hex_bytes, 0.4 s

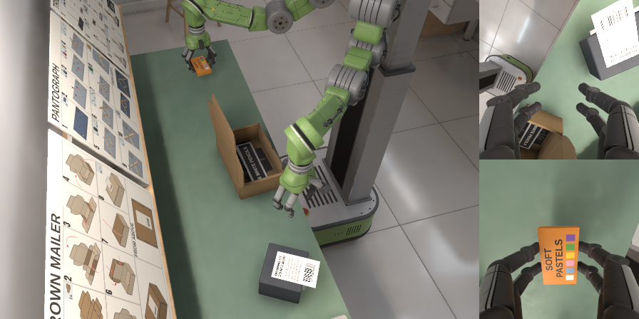R -170 1053 1406, 0 100 0, 93 0 38, 52, tips 19 -34 146, 18 34 146, -18 34 146, -18 -34 146. L 135 965 682, 0 100 0, -68 0 -73, 59, tips 18 37 146, 18 -37 146, -18 -37 147, -18 37 147. Base. Camera 1919, -1 76 65, 100 1 0

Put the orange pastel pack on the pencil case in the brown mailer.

43F8846767F07F583CB3E8008008008008008008008008008008008007FC7FF7FE80080080087B800800800800800800800800800800800800800800800
